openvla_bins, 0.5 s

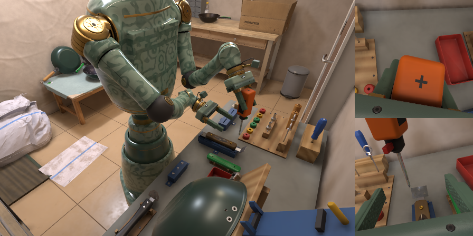R 207 20 886, 79 53 -30, -57 48 -67, 90. L 275 -50 792, 37 93 3, -82 34 -46, 42. Base. Camera 700, 0 -80 -60

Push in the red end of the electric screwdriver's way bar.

128 128 128 128 128 128 209 119 135 139 128 128 128 74 128 128 128
